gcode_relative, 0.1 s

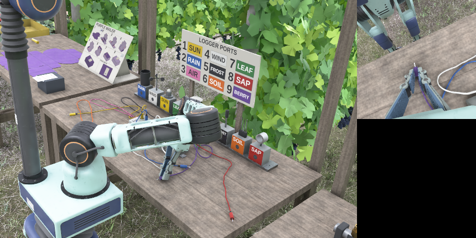R 385 38 27, -33 5 -94, 18 98 -1, 11. Base. Camera -454 -942 922, 60 66 -45, 75 -65 5

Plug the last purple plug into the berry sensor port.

G91 G1 X2.1 Y1.0 Z12.0 A-1.0 B0.4 C-2.5 S0.0
